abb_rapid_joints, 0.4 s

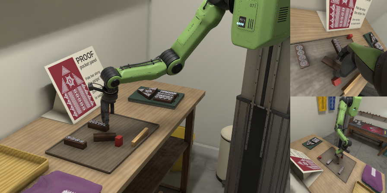R joints 20 22 69 -98 110, 469 -397 103, 13 22 -97, -48 -84 -26, 40, tips 15 19 125, 24 74 125, 7 75 125, -10 40 66. Torso joints 867. Base. Camera 1336 856 854, -60 -70 -39, -77 64 3
MoveAbsJ [19.7,22.0,69.0,-98.3,110.3], vmax, fine, tool0;
g_MoveTo 40.4;
Set_thumb [15.2,19.2,124.7];
Set_index [23.5,74.4,125.3];
Set_middle [6.6,74.8,125.4];
Set_ring [-9.9,40.3,66.3];
Set_torso [867.2];
Set_base [0.0,0.0,0.0];

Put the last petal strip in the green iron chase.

MoveAbsJ [19.5,22.0,69.6,-98.6,110.4], vmax, fine, tool0;
g_MoveTo 40.0;
Set_thumb [15.3,19.2,124.7];
Set_index [23.4,74.2,126.0];
Set_middle [6.5,74.7,125.4];
Set_ring [-9.9,40.3,66.4];
Set_base [-6.2,0.0,-0.8];
